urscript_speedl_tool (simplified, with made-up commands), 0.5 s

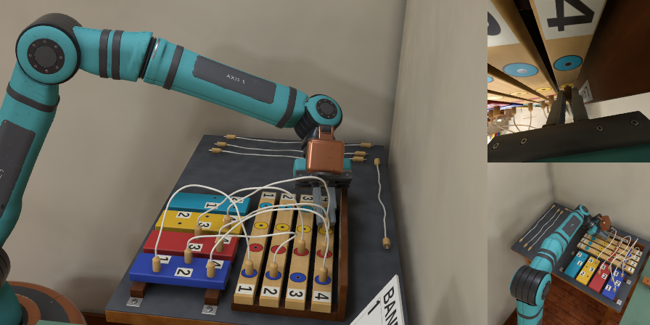R 157 583 965, 1 61 -79, 100 0 2, 13. Base. Camera 642, 0 43 90, 100 0 0

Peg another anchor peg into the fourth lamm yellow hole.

speedl(in_tool([0.007, 0.000, 0.007, 0.00, 0.00, 0.00]), a=5)
rq_move(255)
set_base([0.000, 0.000, 0.000])
